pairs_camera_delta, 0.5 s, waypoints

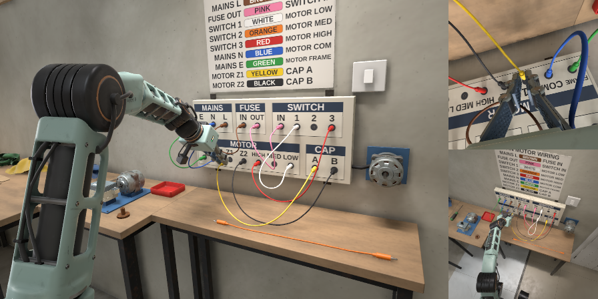R -9 34 957, 43 45 79, -86 -7 51, 11. Base. Camera 412, -6 -97 -23

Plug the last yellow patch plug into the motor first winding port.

position x=+2 y=-2 z=+4 rotation rx=+0.3 ry=+0.2 rz=-0.1 grip=-11 | base forward=+0 left=+0 turn_left=+0.0
